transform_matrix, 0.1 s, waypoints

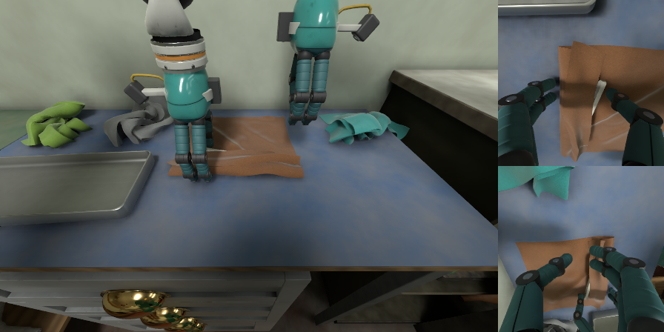R 485 -85 907, -7 0 -100, -100 -1 7, 25, tips 0 -21 145, 12 20 146, -12 20 146. L 441 81 843, 2 0 -100, 100 0 2, 75, tips 0 47 146, 12 -45 147, -12 -45 147. Base. Head 0 43. Camera 191 0 1049, 73 0 -68, 0 -100 0
right matrix: 0.008 -0.998 -0.068 0.485 -1.000 -0.008 -0.002 -0.085 0.002 0.068 -0.998 0.907; gripper: 0.025; thumb: 0.000 -0.021 0.145; index: 0.012 0.020 0.146; middle: -0.012 0.020 0.146
left matrix: 0.003 1.000 0.015 0.441 1.000 -0.003 -0.002 0.081 -0.002 0.015 -1.000 0.843; gripper: 0.075; thumb: 0.000 0.047 0.146; index: 0.012 -0.045 0.147; middle: -0.012 -0.045 0.147
base: 0.000 0.000 0.000
head: -0.001 0.749

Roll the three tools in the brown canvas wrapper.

right gripper: 0.026; thumb: 0.000 -0.022 0.145; index: 0.012 0.022 0.146; middle: -0.012 0.021 0.147
left matrix: 0.003 1.000 0.008 0.437 1.000 -0.003 -0.006 0.081 -0.006 0.008 -1.000 0.842; gripper: 0.052; thumb: 0.000 0.037 0.146; index: 0.012 -0.035 0.146; middle: -0.012 -0.035 0.147
base: -0.001 0.000 0.000
head: -0.001 0.746
